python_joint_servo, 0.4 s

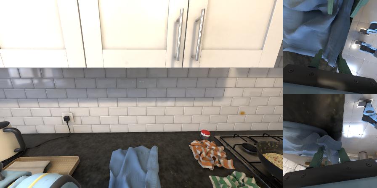R joints 56 32 -59 135 49 -87 161, 335 -29 956, 22 47 -85, -95 -11 -30, 41. L joints 96 32 -96 137 58 -89 15, 335 88 958, 30 -6 -95, -95 0 -30, 42. Torso joints 485. Base. Head 0 15. Camera 149 0 1456, 97 0 -26, 0 -100 0
right.servo_j([0.972, 0.554, -1.034, 2.354, 0.856, -1.510, 2.814])
right.gripper.move(0.041)
left.servo_j([1.669, 0.563, -1.679, 2.383, 1.017, -1.560, 0.257])
left.gripper.move(0.042)
torso.move(0.485)
base.move(0.000, 0.000, 0.000)
head.move(0.001, 0.262)

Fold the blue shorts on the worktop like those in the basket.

right.servo_j([0.983, 0.558, -1.022, 2.377, 0.868, -1.529, 2.823])
right.gripper.move(0.055)
left.servo_j([1.683, 0.565, -1.664, 2.406, 1.029, -1.579, 0.271])
left.gripper.move(0.055)
